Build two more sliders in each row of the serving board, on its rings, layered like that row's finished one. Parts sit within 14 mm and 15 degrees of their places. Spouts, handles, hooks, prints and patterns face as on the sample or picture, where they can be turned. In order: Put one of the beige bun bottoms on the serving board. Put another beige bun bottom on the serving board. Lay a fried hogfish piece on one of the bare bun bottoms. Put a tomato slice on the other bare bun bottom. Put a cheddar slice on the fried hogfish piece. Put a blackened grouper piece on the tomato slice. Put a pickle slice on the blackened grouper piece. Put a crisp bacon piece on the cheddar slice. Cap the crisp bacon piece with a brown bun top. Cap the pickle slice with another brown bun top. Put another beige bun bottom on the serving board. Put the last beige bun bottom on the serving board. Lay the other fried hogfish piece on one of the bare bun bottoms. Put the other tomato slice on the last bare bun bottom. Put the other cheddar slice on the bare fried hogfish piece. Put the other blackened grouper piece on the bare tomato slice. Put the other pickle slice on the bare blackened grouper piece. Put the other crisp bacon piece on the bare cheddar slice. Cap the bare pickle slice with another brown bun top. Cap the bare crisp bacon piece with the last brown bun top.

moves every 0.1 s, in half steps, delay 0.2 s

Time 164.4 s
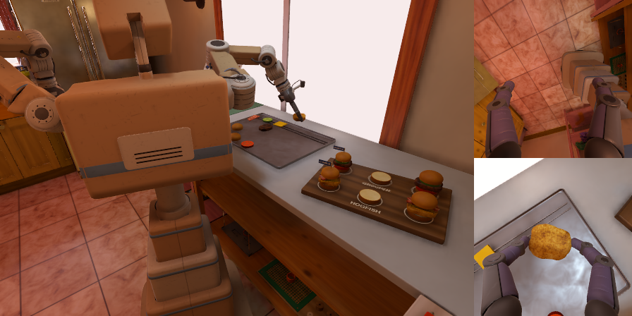C529 R570610533548587495490500401066t500454646i500536646e483539532 L325591498500600500597500525126t500575646i500426647e313512445

R536486429500538500500e542486504
R535486427500540500500e546484502
R533486428500538500500e547488501
R532486429497538499500e545490500
R530486425497538499500e550490498
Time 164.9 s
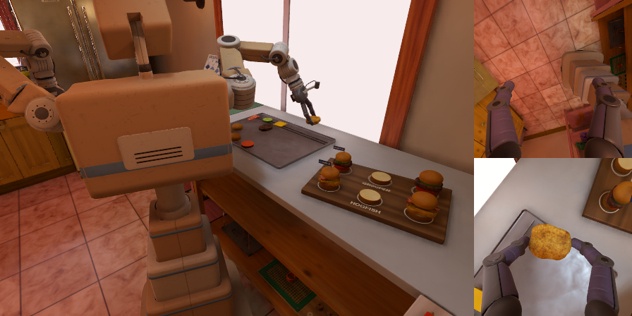C529 R580607514543588479455501411066t500454646i500536646e496535533 L325591498500600500597500525126t500575646i500426647e313512445

R529486423500538500500
R530484421500540500500
R528486421500538500500
R527488420500538500500
R524490421499538498500
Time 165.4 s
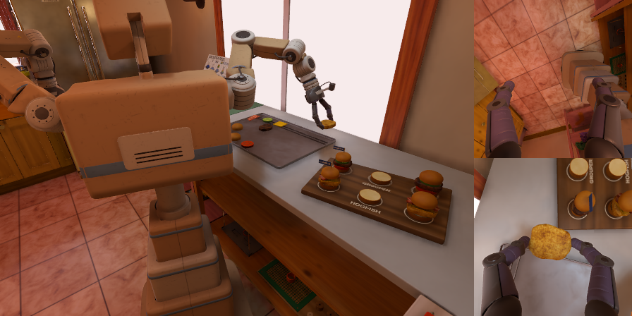C529 R588604493532588465426500433066t500454646i500536646e512531531 L325591498500600500597500525126t500575646i500426647e313512445

R523492420499538498500
R523492415498540501500
R521494416500538500500
R519496412499538498500
R517496413499538498500
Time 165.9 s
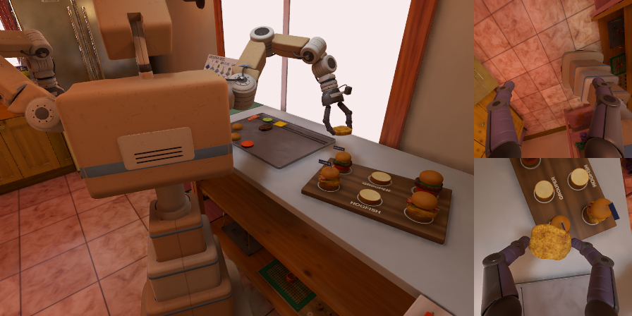C529 R593602473519588456408500461066t500454646i500536646e531529524 L325591498500600500597500525126t500575646i500426647e313512445

R516500412500540500500
R516510412500538500500
R515522408499538498500
R512536407499538498500
R511542410500538500500
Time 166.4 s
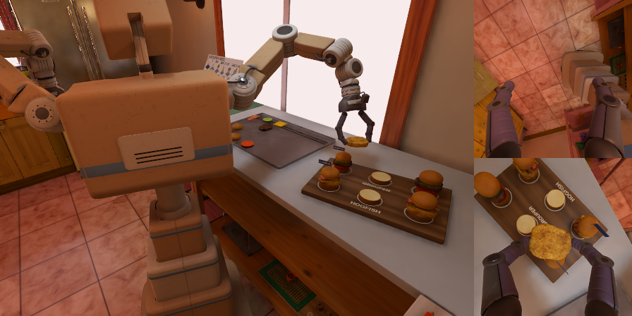C529 R598604449502588452400500496066t500454646i500536646e551530510 L325591498500600500597500525126t500575646i500426647e313512445

R510544408500538500500
R508548411499534498500
R506552421499530498500
R505548442499522498500
R501540466499512498500e521544470
